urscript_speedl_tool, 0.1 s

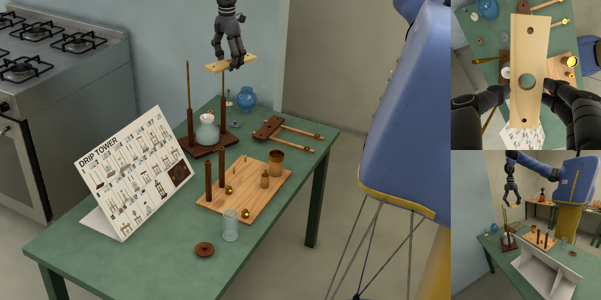R 8 739 1636, 1 100 0, 62 -1 -78, 52, tips 0 -37 176, 15 37 178, -15 37 178. Base. Camera 1136, 0 57 82, 100 0 0

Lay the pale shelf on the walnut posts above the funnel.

speedl(in_tool([-0.104, -0.119, -0.117, 0.04, 0.05, 0.11]), a=5)
rq_move(193)
set_thumb([0.000, 0.000, 0.000])
set_index([0.000, 0.000, 0.000])
set_middle([0.000, 0.000, 0.000])
set_base([0.000, 0.000, 0.00])
